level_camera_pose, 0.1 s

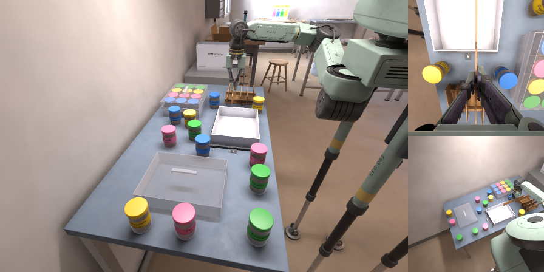R 139 362 919, 0 100 1, -98 0 18, 2. Base. Camera 506, -1 58 82, 100 1 0
R535590480500600501402500518002 B500500500

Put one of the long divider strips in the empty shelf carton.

R532591465500600500402500518000
